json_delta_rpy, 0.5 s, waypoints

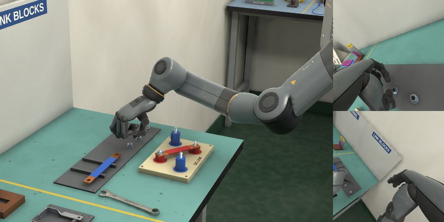R 495 -156 453, 0 0 -100, 100 0 0, 96, tips 17 -13 122, 29 106 124, 6 107 125, -18 107 121. L 664 96 32, 1 0 -100, -89 -46 -2, 7, tips 18 -30 107, 25 -63 109, 6 -44 75, -13 -40 67. Camera 445 1500 719, 8 -92 -39, -100 -9 2

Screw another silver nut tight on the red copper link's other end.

{"right": {"position": {"x": -0.2, "y": 0.5, "z": 0.1}, "rotation": {"roll": 0.0, "pitch": 0.0, "yaw": -0.1}}, "left": {"position": {"x": 0.1, "y": 1.5, "z": -27.5}, "rotation": {"roll": -0.1, "pitch": -0.1, "yaw": 2.5}, "thumb": {"thumb_x": -0.1, "thumb_y": 0.1, "thumb_z": 0.0}, "index": {"index_x": 0.0, "index_y": -0.5, "index_z": 0.1}, "middle": {"middle_x": 0.0, "middle_y": 0.0, "middle_z": 0.1}, "ring": {"ring_x": -0.1, "ring_y": -0.2, "ring_z": -0.5}}}
